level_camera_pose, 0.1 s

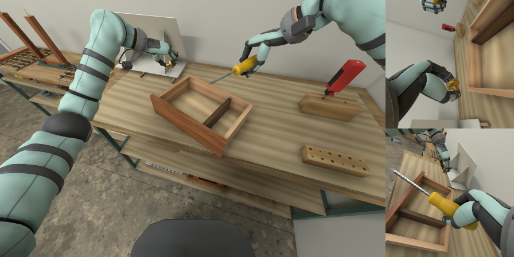R 149 204 350, -16 98 -12, -55 1 83, 0, tips 10 32 103, 16 46 104, 4 41 103. L -90 259 510, 19 86 48, -97 25 -6, 21, tips 13 -23 104, 19 -56 105, 6 -57 105. Base. Head 0 42. Camera 464, 0 80 60, 100 0 0
R537551337484598488445501583000t500500500i500500500m500500500 L477565377519586548403525494021t500500500i500500500m500500500 B500500500 E500500

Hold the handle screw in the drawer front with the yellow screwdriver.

R538551337484598488445501583000t503515495i500488495 L478565377518586548403524494006t502483495i499510497m500508497 B472510561
